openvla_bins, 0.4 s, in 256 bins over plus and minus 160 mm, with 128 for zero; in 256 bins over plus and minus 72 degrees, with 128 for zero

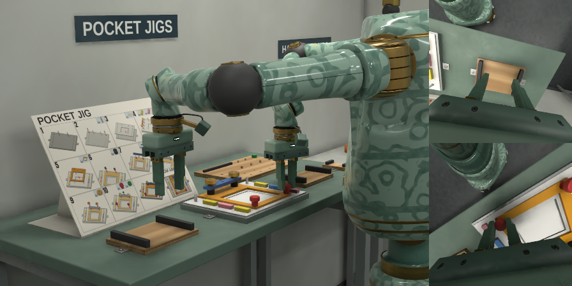R 188 108 1708, 2 98 18, -85 11 -52, 23. L -96 93 1399, 2 98 19, -63 16 -76, 50. Base. Camera 479, -2 -98 -19

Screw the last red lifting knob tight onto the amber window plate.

128 129 128 129 128 128 81 128 128 128 128 128 128 116 128 128 128
